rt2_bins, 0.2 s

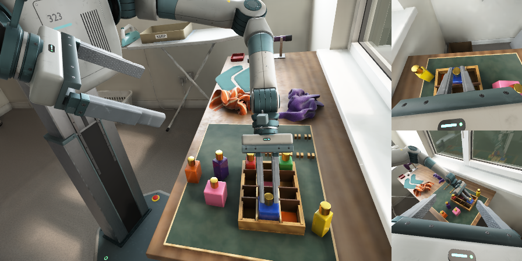R 475 -162 459, 36 71 -60, 74 -61 -28, 128. L 655 -16 102, 26 -65 -72, -93 -37 0, 23. Camera 775 -442 636, -49 67 -56, 85 50 -15

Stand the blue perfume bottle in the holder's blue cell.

0 128 128 128 128 128 128 0 129 128 128 128 128 128 171
